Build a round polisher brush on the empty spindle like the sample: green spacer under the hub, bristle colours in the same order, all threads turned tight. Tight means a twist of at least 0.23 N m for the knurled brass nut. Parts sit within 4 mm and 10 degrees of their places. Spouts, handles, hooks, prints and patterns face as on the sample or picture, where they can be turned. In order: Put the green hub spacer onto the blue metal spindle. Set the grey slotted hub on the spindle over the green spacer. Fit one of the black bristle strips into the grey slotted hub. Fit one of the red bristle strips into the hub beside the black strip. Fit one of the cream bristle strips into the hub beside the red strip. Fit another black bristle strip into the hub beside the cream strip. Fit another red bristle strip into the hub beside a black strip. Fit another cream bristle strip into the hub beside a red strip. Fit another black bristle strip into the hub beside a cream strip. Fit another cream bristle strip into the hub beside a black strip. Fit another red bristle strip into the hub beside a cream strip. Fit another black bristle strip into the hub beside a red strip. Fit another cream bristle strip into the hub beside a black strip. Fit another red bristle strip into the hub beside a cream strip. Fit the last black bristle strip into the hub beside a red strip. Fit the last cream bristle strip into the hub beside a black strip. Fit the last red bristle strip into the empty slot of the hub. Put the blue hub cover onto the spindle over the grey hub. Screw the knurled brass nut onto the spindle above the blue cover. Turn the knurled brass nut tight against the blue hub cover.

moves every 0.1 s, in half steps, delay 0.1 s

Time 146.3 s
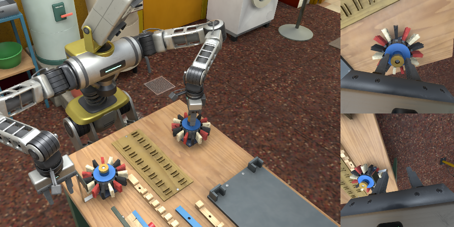C542 R424709391500600500422500438050e365666431 L526726494500600500468500595042e549663562

L500500500500380500500
L500500500500378500500
L500500500500378500500
L500500500500380500500e494482498
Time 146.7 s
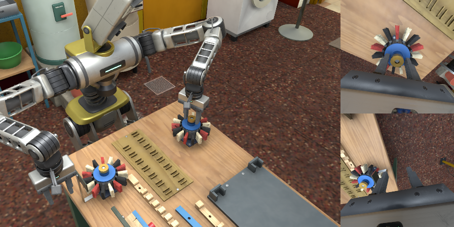C542 R424709391500600500422500438050e365666431 L526727494500600500407500536042e548660562

L500500500500380500500
L500500500500380500500
L500500500500380500500e491480499
L500500500500380500500
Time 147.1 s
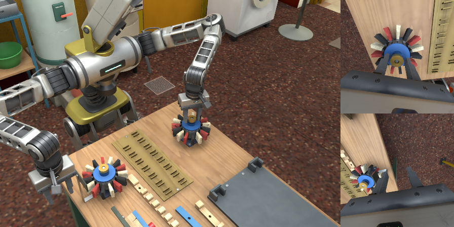C542 R424709391500600500422500438050e365666431 L526727494500600500413500451042e547656562

L500498500500378500500
L500500500500378500500
L500500500500380500500e487476494
L500500500500380500500
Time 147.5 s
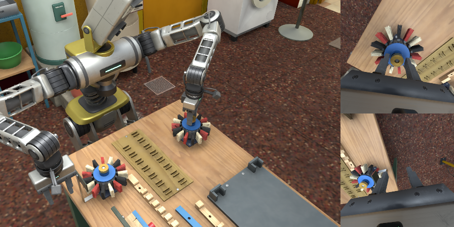C542 R424709391500600500422500438050e365666431 L526727494500600500483500401042e545652561

L500498500500380500500
L500500500500380500500
L500500500500386500500
L500500500500428500500
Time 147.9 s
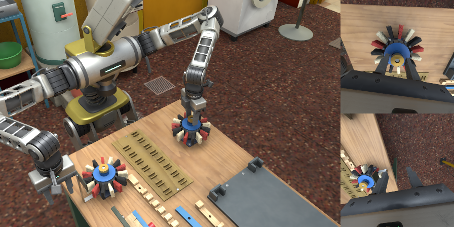C542 R424709391500600500422500438050e365666431 L526726494500600500565500424042e542647560

L500500500502474501487
L500500500500502500500
L500500500500518500500
L500500500500550500500e503506502
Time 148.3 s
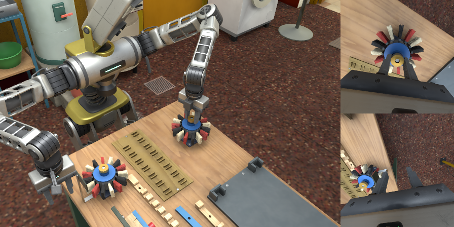C542 R424709391500600500422500438050e365666431 L526726494500600500578500437033e542647560

L500500500500582500495
L500500500500602500500
L500500500500610500500
L500500500500614500500e510518502
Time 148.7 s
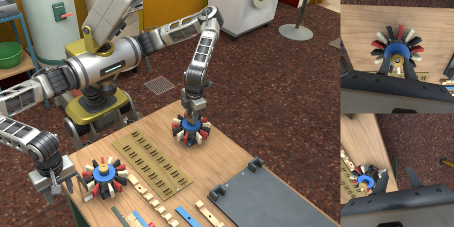C542 R424709391500600500422500438050e365666431 L526726494500600500528500404032e544651561

L501500498500614500500
L501500498500614500500
L501500498500614500500
L501500498500614500500e504512501
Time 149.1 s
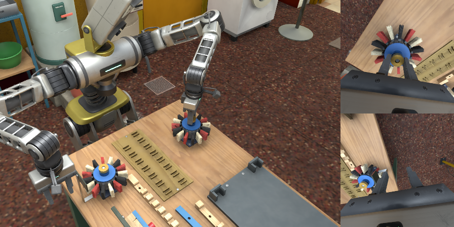C542 R424709391500600500422500438050e365666431 L526727494500600500447500415032e546655562

L501500498500614500500
L501500498500614500500
L499500497500614500500
L499500497500614500500
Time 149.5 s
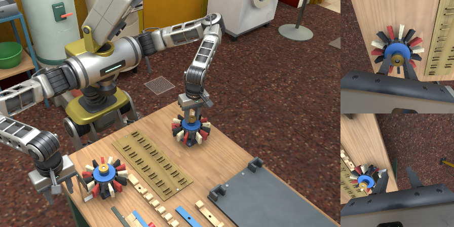C542 R424709391500600500422500438050e365666431 L526727495500600500402500482032e548659562

L499500497500614500500e504510498
L499500497500614500500
L499500497500616500500
L499500497500616500500
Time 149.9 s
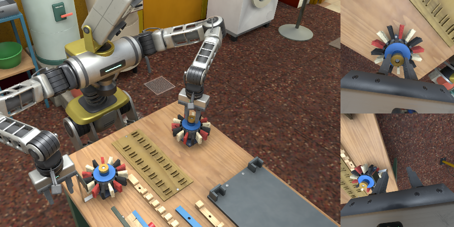C542 R424709391500600500422500438050e365666431 L526727495500600500420500560032e549662562

L498500499500614500500e501508498
L497500498500614500500
L497500498500614500500
L498500499500614500500
